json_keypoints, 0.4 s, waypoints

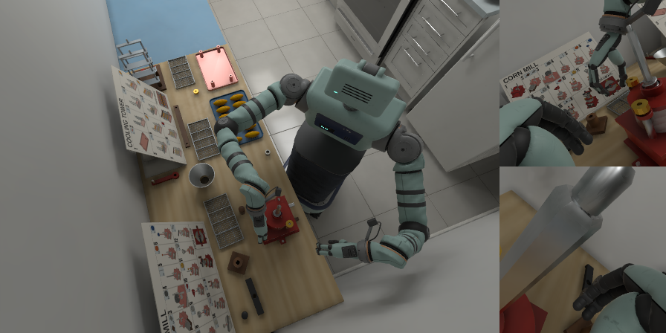R 621 -41 143, 0 0 -100, 78 63 0, 27, tips 13 23 103, 18 62 105, 3 63 105. L 550 162 181, -5 -42 -91, -75 62 -25, 32, tips 13 -17 105, 18 -62 105, 3 -61 105. Base. Camera 743 21 1047, -31 -24 -92, -55 83 -3
{"right": {"points": [620.9, -41.3, 263.3, 602.8, -55.6, 143.3, 639.2, -26.4, 143.4], "thumb": [13.0, 23.1, 103.4], "index": [18.1, 62.2, 104.9], "middle": [3.3, 62.6, 105.4]}, "left": {"points": [555.4, 211.7, 289.9, 530.3, 177.7, 174.6, 569.0, 145.5, 187.4], "thumb": [12.8, -16.9, 104.6], "index": [17.9, -61.7, 105.1], "middle": [3.1, -61.3, 105.3]}, "base": [0.0, 0.0, 0.000]}

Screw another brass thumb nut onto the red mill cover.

{"right": {"points": [604.7, -57.1, 262.8, 584.2, -73.5, 142.6, 626.7, -39.1, 143.1], "thumb": [10.4, 14.8, 104.2], "index": [18.0, 61.8, 104.9], "middle": [3.3, 62.6, 105.3]}, "left": {"points": [555.1, 211.3, 290.2, 530.1, 177.4, 174.9, 568.6, 145.4, 187.6], "thumb": [12.9, -16.9, 104.6], "index": [17.9, -62.2, 105.8], "middle": [3.1, -61.0, 105.4]}, "base": [0.1, 0.1, 0.000]}
